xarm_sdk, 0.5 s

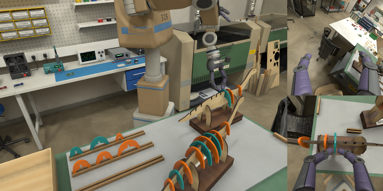R 420 -237 187, 32 -32 -89, -67 -74 2, 11, tips 0 -14 145, 0 14 146. L 425 294 437, 78 -35 -52, -12 -90 43, 126, tips 0 75 146, 0 -74 147. Base. Camera 381 -1117 619, -33 81 -49, 94 35 -6
right.set_servo_cartesian([419.5, -237.2, 186.9, 178.6, -26.7, -41.3])
right.set_gripper_position(76)
right.move_thumb(0.0, -14.0, 145.4)
right.move_index(0.0, 13.9, 146.1)
left.set_servo_cartesian([424.9, 294.0, 437.3, 140.6, -47.7, 23.6])
left.set_gripper_position(850)
left.move_thumb(0.0, 74.6, 146.0)
left.move_index(0.0, -74.1, 146.5)
base.move(0.0, 0.0, 0.0)

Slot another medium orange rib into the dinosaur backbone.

right.set_servo_cartesian([353.0, -294.4, 198.8, 179.0, -23.7, -50.3])
right.set_gripper_position(83)
right.move_thumb(0.0, -15.0, 146.4)
right.move_index(0.0, 13.6, 146.1)
left.set_servo_cartesian([424.5, 293.9, 437.3, 140.6, -47.7, 23.6])
